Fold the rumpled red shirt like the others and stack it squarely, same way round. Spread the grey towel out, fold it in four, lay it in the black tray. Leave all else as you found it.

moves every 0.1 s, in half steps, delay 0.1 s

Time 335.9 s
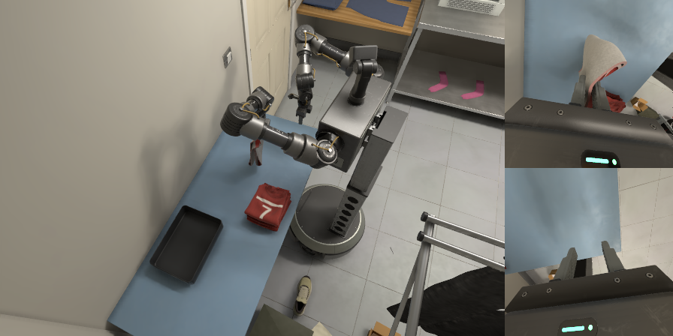C559 R545847539501600500542500591046e546752594 L482822495491600504596509475013e466726443

hold
hold
hold
hold
hold
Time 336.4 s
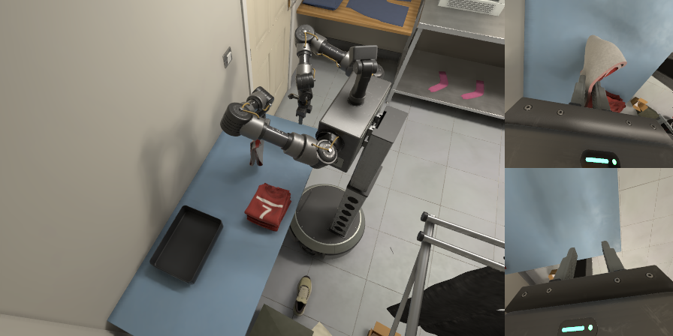C559 R545847539501600500542500591046e546752594 L482822495491600504596509475013e466726443

hold
hold
hold
hold
hold
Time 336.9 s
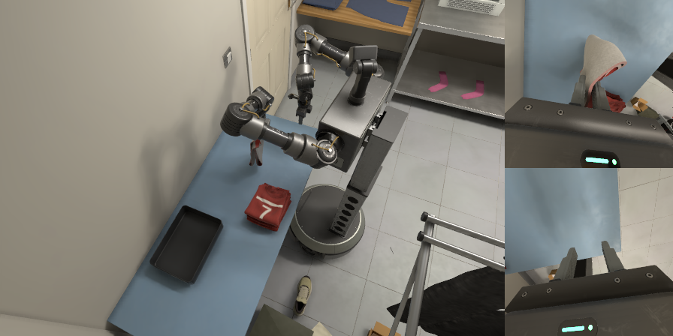C559 R545847539501600500542500591046e546752594 L482822495491600504596509475013e466726443

hold
hold
B503500501
B514500503
B530500504
B543500501
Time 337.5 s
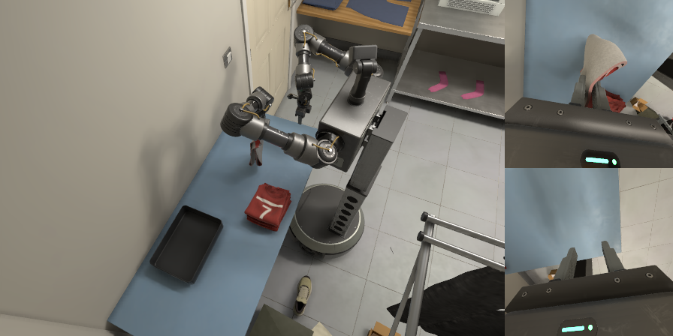C559 R543847539500600500540500592046e542752594 L481821494491599504597510477013e464726442

B551499501
B552499503
B547499504
B537499504
B521499501
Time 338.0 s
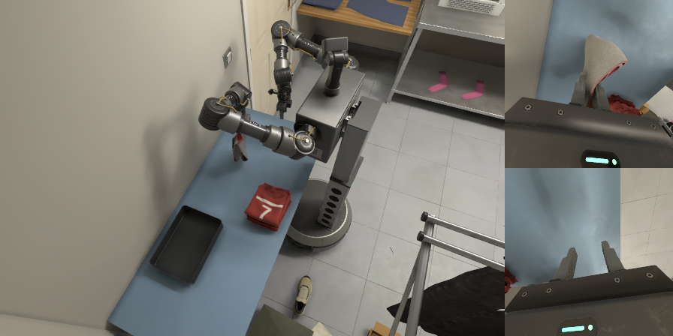C559 R517848552501600500537500593046e516752605 L456823505492600503598509480013e443726451

hold
hold
hold
hold
hold
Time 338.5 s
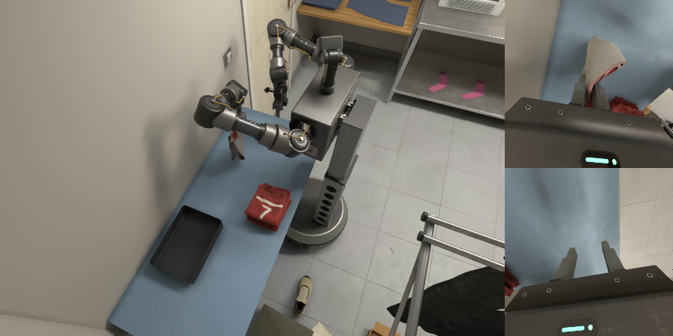C559 R514847554500600500538500593046e512752608 L453822507491600503597510479013e438726454

hold
hold
hold
hold
hold
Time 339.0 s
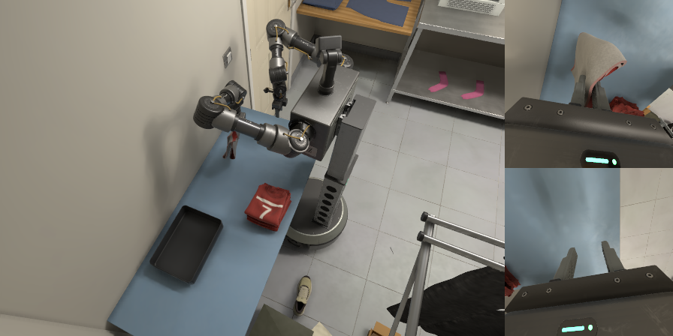C559 R513847554501600500537500593046e511752608 L452822507491600503597509480013e438726453

hold
B500500500
hold
hold
hold
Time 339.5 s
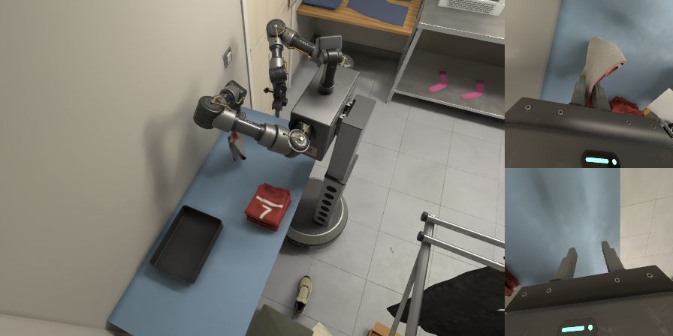C559 R513847554501600500537500593046e511752608 L452822507491600503598509480013e438726453

hold
hold
hold
hold
hold
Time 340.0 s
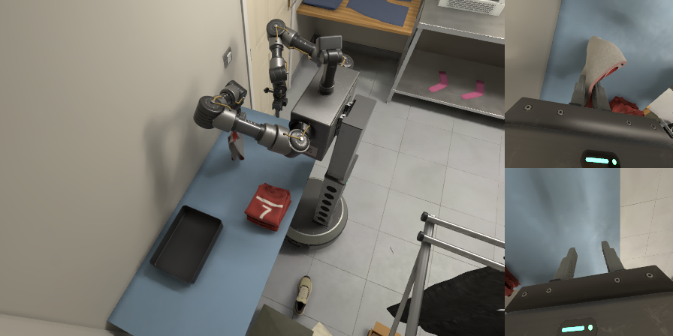C559 R513847554501600500537500593046e511752608 L452822507491600503597509480013e438726453

hold
R500494500e500494500 L500494500e500494500
R500482500e500482500 L500480500e500480500
R500464500e500466500 L500464500e500464500
R502452501e500452500 L502450501e501454498
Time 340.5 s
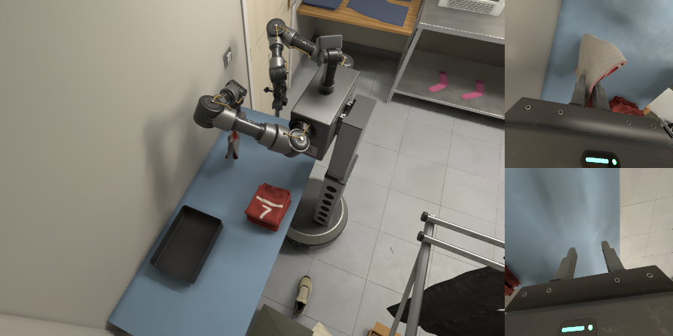C559 R513845554501600500537500593046e511750608 L452820507491600503598509480013e438724453

R503442499e502442501 L503442499e503446497
R501442498e502444501 L501442498e503446497
R500448500e502448501 L500448500e501450498
R500454500e500454500 L500454500e500456500
R500456500e500456500 L500456500e500458500
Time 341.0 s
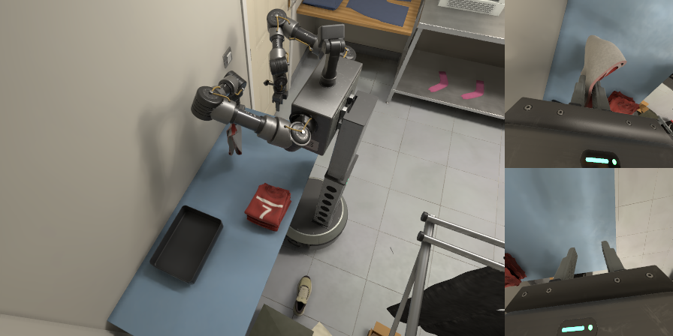C559 R513832554500600500537500593046e512737608 L452807507491600503597509480013e439711453

R500458500e500458500 L500458500e500458500
R500458500e500458500 L500458500e500458500
R500460500e500460500 L502460501e499458502
R500468500e498468499 L502468501e497464503
R500482500e496482499 L500482500e496478505
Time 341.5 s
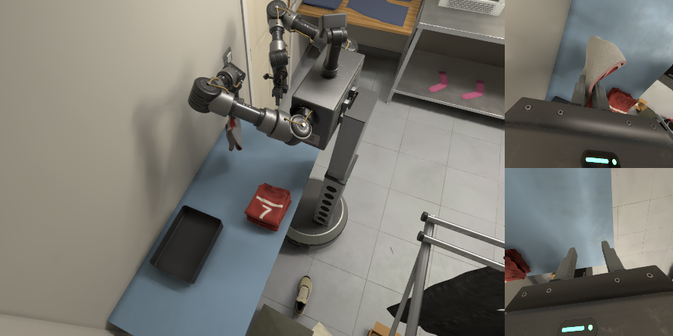C559 R513821554500600500537500593046e512726608 L452796507491600503597509480013e439700453

hold
hold
hold
hold
hold
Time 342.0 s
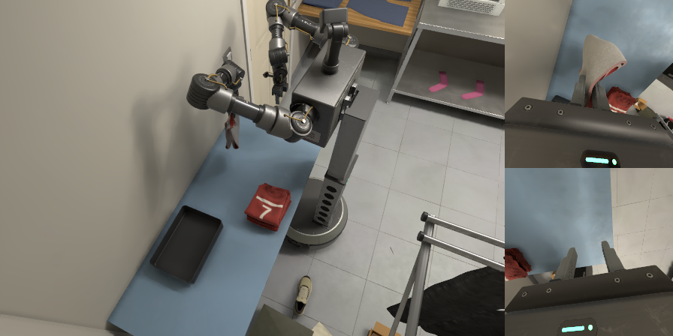C559 R513819554501600500537500593046e511724608 L452794507491600503598509480013e438698453

hold
hold
hold
hold
hold
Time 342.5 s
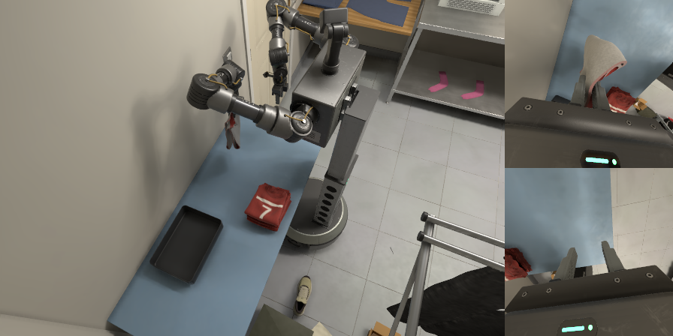C559 R513819554500600500537500593046e511724608 L452794507491600503597509480013e438698453

L503498499
L501498496
L497500491500496500500
L490502484500492500500
L488504479500490500500
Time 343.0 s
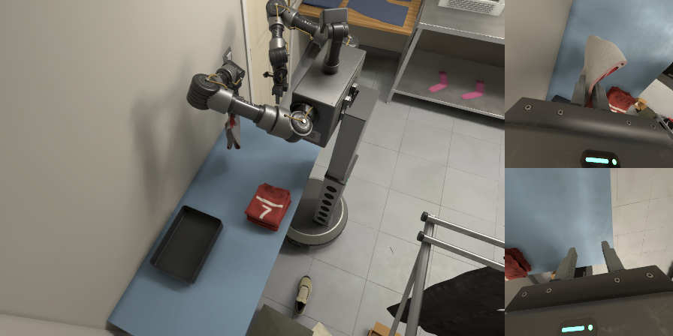C559 R513819554500600500537500593046e511724608 L452794506491600503598509480013e438698453

L487504475502490501500
L486504472502490501500
L485504470502488501500
L483506467502486501500
L482506465502484501500
